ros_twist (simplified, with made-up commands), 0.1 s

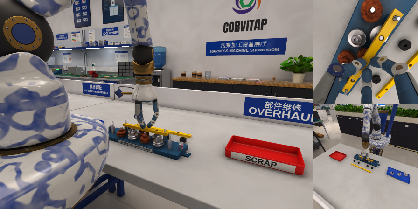R 441 13 889, 0 0 -100, 100 -1 0, 11, tips 0 -8 147, 13 10 148, -12 10 147. Base. Camera -94 -361 1111, 84 50 -22, 52 -86 0

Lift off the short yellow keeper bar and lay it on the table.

twist: {linear: {x: 0.000, y: 0.000, z: 0.000}, angular: {x: 0.00, y: 0.00, z: 0.00}}
gripper: {position: 0.000}
thumb: {thumb_x: 0.000, thumb_y: 0.018, thumb_z: -0.016}
index: {index_x: 0.014, index_y: -0.009, index_z: 0.001}
middle: {middle_x: -0.011, middle_y: -0.014, middle_z: -0.004}
cmd_vel: {linear: {x: 0.000, y: 0.000}, angular: {z: 0.00}}
